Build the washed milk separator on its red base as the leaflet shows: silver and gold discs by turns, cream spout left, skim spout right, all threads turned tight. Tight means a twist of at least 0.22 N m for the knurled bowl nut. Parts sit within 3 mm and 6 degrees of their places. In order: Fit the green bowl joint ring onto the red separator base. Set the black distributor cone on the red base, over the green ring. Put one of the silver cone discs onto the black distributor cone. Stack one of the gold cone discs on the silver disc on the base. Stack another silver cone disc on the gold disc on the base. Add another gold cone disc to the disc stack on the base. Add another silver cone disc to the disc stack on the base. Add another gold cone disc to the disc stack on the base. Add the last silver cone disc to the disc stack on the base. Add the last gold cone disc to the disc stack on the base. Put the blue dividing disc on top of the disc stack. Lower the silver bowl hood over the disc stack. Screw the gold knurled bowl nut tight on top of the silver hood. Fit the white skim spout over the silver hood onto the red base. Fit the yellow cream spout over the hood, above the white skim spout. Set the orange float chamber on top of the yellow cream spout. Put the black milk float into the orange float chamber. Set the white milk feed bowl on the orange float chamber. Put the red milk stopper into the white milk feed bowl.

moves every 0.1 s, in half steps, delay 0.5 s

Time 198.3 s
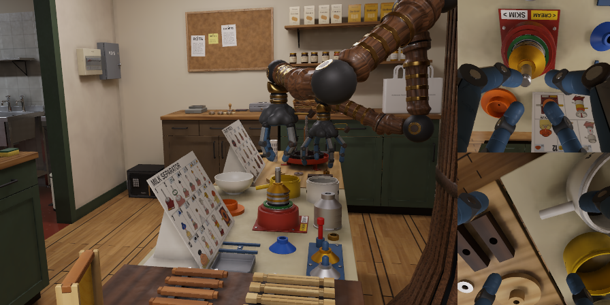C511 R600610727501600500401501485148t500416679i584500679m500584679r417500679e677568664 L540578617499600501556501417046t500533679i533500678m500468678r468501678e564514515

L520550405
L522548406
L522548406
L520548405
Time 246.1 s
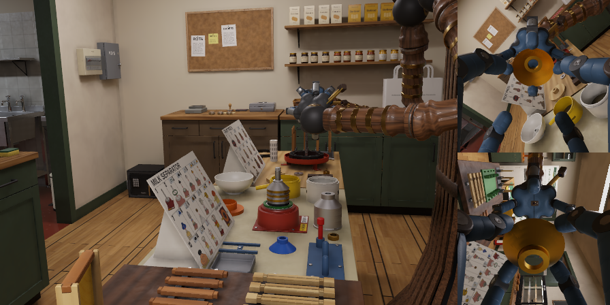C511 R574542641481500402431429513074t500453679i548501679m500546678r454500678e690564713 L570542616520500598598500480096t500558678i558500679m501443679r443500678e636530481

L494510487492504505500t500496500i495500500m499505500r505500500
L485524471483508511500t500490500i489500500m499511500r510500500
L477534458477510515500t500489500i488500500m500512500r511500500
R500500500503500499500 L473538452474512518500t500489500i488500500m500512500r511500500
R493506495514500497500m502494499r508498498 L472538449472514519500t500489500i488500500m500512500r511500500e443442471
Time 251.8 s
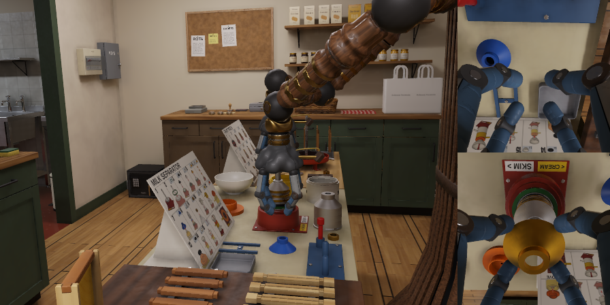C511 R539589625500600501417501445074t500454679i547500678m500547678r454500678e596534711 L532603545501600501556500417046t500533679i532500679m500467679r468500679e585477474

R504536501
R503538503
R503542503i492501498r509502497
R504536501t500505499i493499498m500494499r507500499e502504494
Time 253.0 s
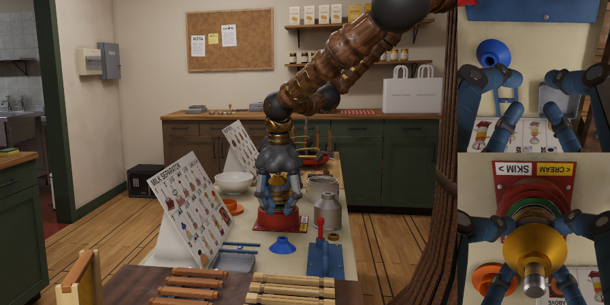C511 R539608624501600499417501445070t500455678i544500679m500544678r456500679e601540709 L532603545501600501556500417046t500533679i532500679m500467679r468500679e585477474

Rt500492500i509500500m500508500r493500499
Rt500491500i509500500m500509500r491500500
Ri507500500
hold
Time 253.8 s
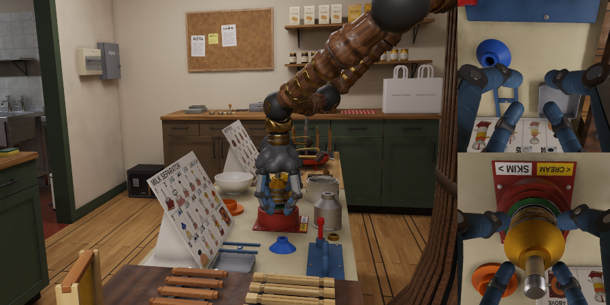C511 R539608625501600499417500445086t500447679i553500679m500553679r447500679e601540709 L532603545501600501556500417046t500533679i532500679m500467679r468500679e585477474

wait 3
R504478501500502500500t500495500i505500500m500505500r494500500
R504456501500506500500t500489500i511500500m500511500r489500500 L503500503
R503434503500508500500t500485500i515500500m500516500r484500500 L506510517
R506426506500508500500t500483500i517500500m500518500r483500500 L510522538
R516444521500508500500t500483500i518500500m500518500r482500500 L513538558
R531474539500508500500t500487500i514500500m500514500r486500500e517504530 L516550574
R547500558501510498500 L517554581499500502500
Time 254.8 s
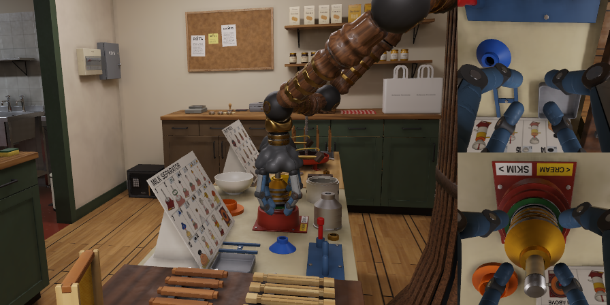C511 R539605624501600499416500446095t500442679i557500679m500557679r443500679e600539710 L532603545501600501556500417046t500533679i532500679m500467679r468500679e585478474

R559516572501512498500e553518560 L517552576
R565524579500512500500e557510572 L516540561
R564524581502512501500e552498579 L511526540499500502500
R565524579503512499500e550490578 L508512520
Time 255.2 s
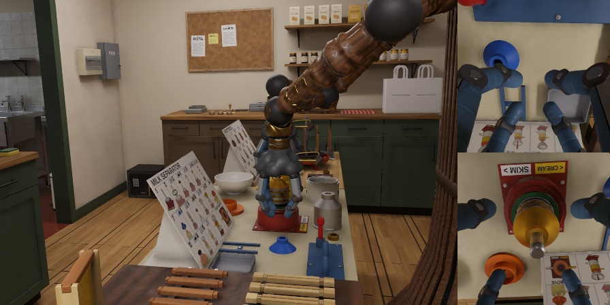C511 R542592627500600499413500451138t500421679i578500679m500578679r422500679e602539714 L534610554501600501556500417046t500533679i532500679m500467679r468500679e580487480

R565526579501512496500e562496569
R565526579501512496500e576506560 L502498501
R564526581501514498500e582504555
R564526581501514498500
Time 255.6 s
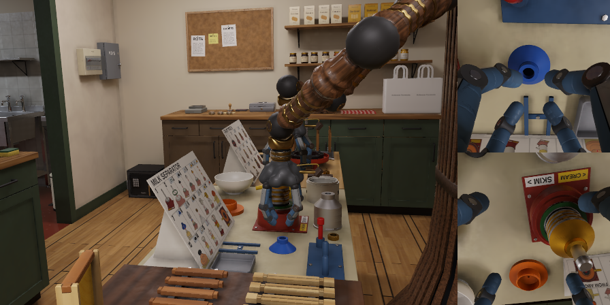C511 R552595641500600499409499458147t500417679i583500679m500584679r417500679e612542725 L536620568501600500556500417046t500533679i532500679m500467679r468500679e576496487

R564524583501512496500
R564524581501512496500
R565526579501512498500
R562524576501512498500
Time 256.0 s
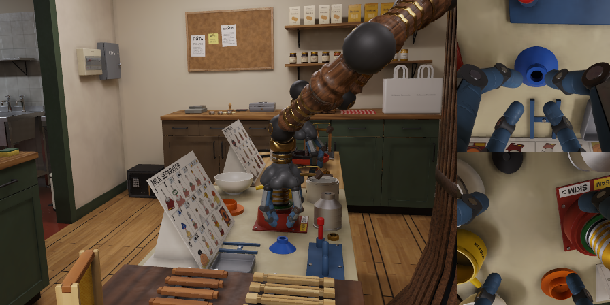C511 R567601660499600499405499468147t500417679i583500679m500584679r417500679e633543745 L537621570500600500556500417046t500533679i532500679m500467679r468500679e575498489

R557522572501512498500
R545518557501508498500
R532512539501506498500
R517504519
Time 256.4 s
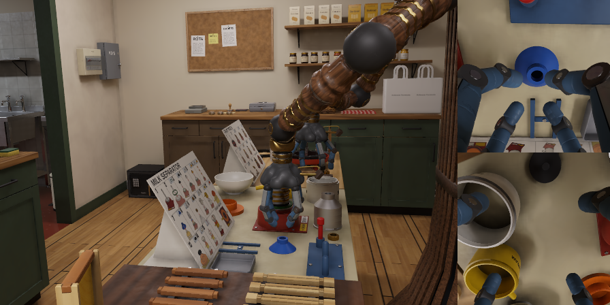C511 R581606677499600499403499477147t500417679i583500679m500584679r417500679e653540757 L537621570500600500556500417046t500533679i532500679m500467679r468500679e575498489

hold
hold
hold
hold
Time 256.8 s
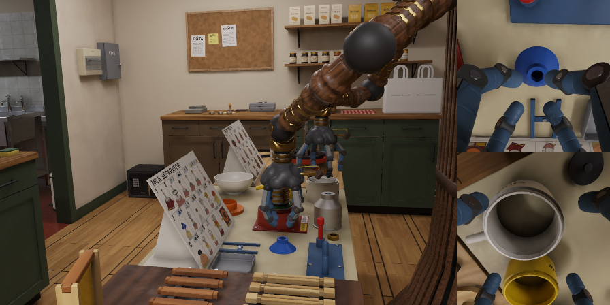C511 R591611690499600499401499484147t500417679i583500679m500584679r417500679e665535764 L537621570500600500556500417046t500533679i532500679m500467679r468500679e575498489

L501516496
L500536494
L502550494e498526518
L501554496
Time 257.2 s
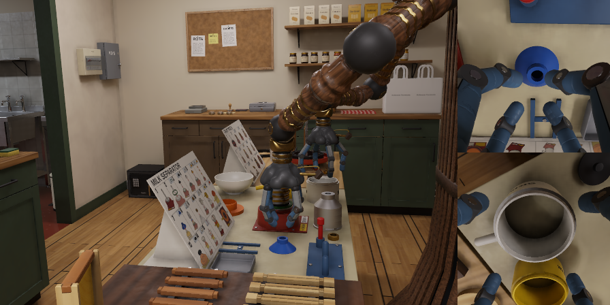C511 R592611693500600500401500485147t500417679i583500679m500584679r417500679e667534765 L536621570500600500556500417046t500533679i532500679m500467679r468500679e575498489

L501544498
L503528499
L503512499
hold
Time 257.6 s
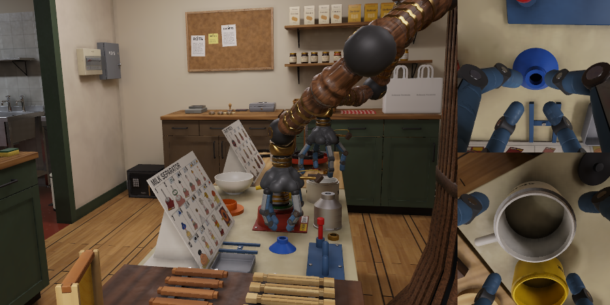C511 R592611693500600500401500485147t500417679i583500679m500584679r417500679e667534765 L537625570500600500556500417046t500533679i532500679m500467679r468500679e576500490

hold
hold
hold
hold
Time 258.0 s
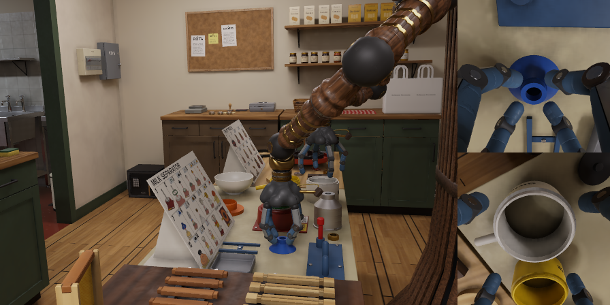C511 R592611693500600500401500485147t500417679i583500679m500584679r417500679e667534765 L536636569500600500556500417046t500533679i532500679m500467679r468500679e576505493

L500496500
hold
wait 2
Lt500495500i495500500m500506500r505500500
L502500501t500490500i490500500m500510500r510500500
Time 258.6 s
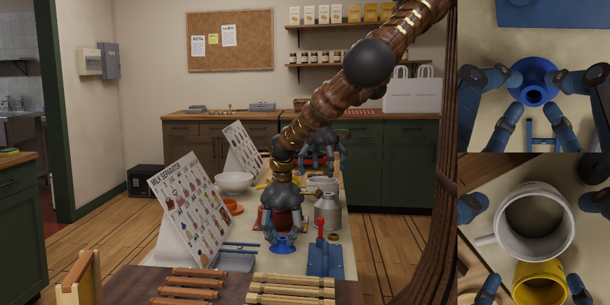C511 R592611693500600500401500485147t500417679i583500679m500584679r417500679e667534765 L536635569500600500556500417046t500533679i532500679m500467679r468500679e576505493

Lt500498499i496500498m500505498r504500498
Lt500499500i499500500m500502500r502500500
Lt500497500i497500500m500503500r503500500
Lt500496499i496500499m500504499r504500499
Lt500499500i499500500m500502500r501500500
Lt500499500i499500500m500502499r501500499
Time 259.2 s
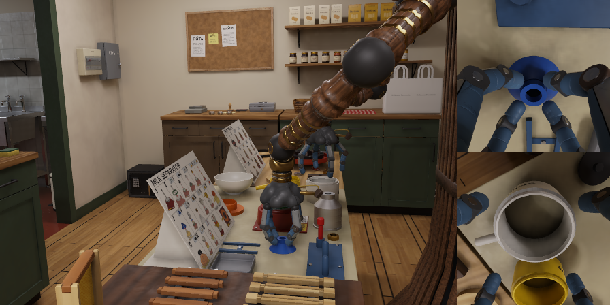C511 R592611693500600500401500485147t500417679i583500679m500584679r417500679e667534765 L536636569500600500556500417033t500526679i526500679m500474679r474500679e576505493

Lt500496498i495500498m500506497r506500497
Lt500493497i490500496m500511495r511500496
Li490500495r510500496
hold
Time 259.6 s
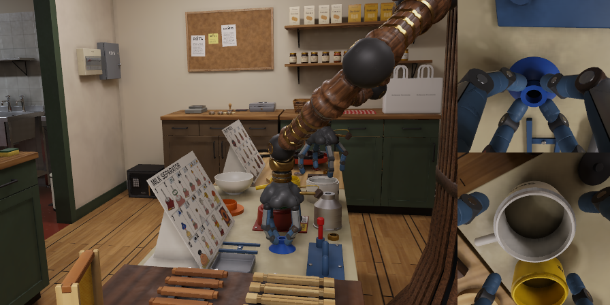C511 R592611693500600500401500485147t500417679i583500679m500584679r417500679e667534765 L536636569500600500556500417030t500525678i525500678m500476679r476500678e576505493

hold
hold
hold
hold
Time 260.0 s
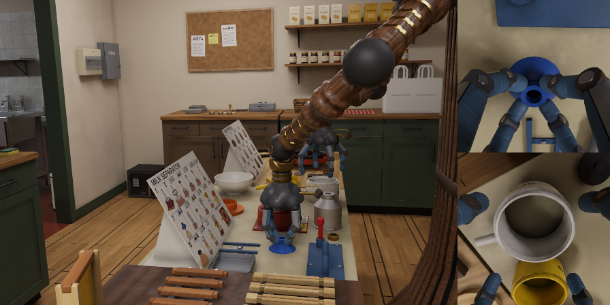C511 R592611693500600500401500485147t500417679i583500679m500584679r417500679e667534765 L536636569500600500556500417028t500524678i524500678m500477678r476500678e576505493

hold
L502496501
L502492501
L503490499
L503480499
L502464501
L503440503
L502418507e484450486
L503406516
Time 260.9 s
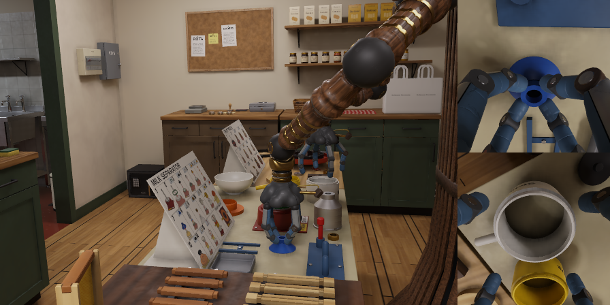C511 R592611693500600500401500485147t500417679i583500679m500584679r417500679e667534765 L536635569500600500556500417028t500524678i524500678m500477678r476500678e576505493

L503404533
L506410549
L505420563
L507428575e450474544
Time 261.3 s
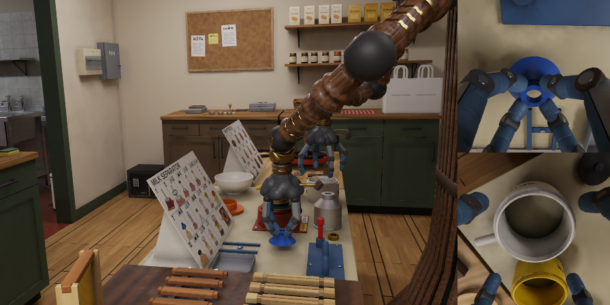C511 R592611693500600500401500485147t500417679i583500679m500584679r417500679e667534765 L536625569500600500556500417028t500524678i524500678m500477678r476500678e575497489

L506434583e447480551
L505438585i491501496
L509440586
L507440586500502500500
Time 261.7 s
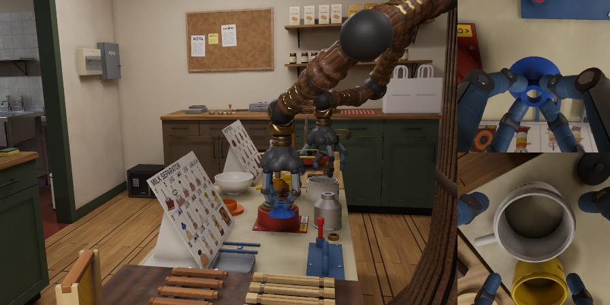C511 R592611693500600500401500485147t500417679i583500679m500584679r417500679e667534765 L537605577499600500556500417028t500524678i524500678m500477678r476500678e570489490

L507440586e450484567
L506442583e454484568
L507444581e458486568
L506464570e466494564
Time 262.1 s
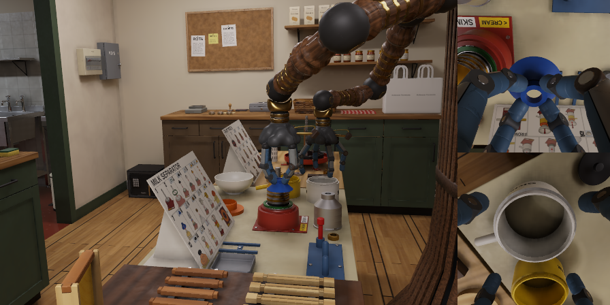C511 R592611693500600500401500485147t500417679i583500679m500584679r417500679e667534765 L537591595500600500556500417028t500524678i524500678m500477678r476500678e560486501

L505496555
L504520536
L503534516
L501530503
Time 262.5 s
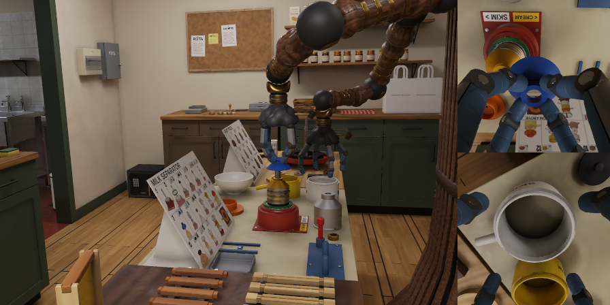C511 R592611693500600500401500485147t500417679i583500679m500584679r417500679e667534765 L538578614500600500555500417028t500524678i524500678m500477678r476500678e550482515

L503514499
hold
L503498499500500500500
hold
